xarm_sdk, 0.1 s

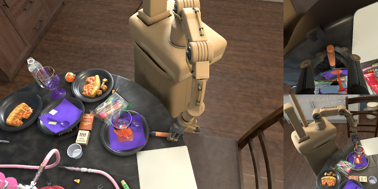R 319 -233 17, -12 -33 -94, 74 -66 13, 17, tips 0 -16 122, 10 15 124, -10 16 124. Camera 582 -533 923, -48 28 -83, 55 84 -3
arm.set_servo_cartesian([319.1, -232.8, 16.6, 172.0, 18.9, 45.9])
arm.set_gripper_position(137)
arm.move_thumb(0.0, -15.6, 122.1)
arm.move_index(9.7, 15.3, 123.5)
arm.move_middle(-9.7, 16.3, 123.5)

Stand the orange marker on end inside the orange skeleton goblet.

arm.set_servo_cartesian([320.0, -234.2, 13.9, 171.8, 18.9, 45.8])
arm.set_gripper_position(20)
arm.move_thumb(0.0, -12.7, 121.5)
arm.move_index(9.7, 13.1, 123.3)
arm.move_middle(-9.7, 13.0, 122.5)
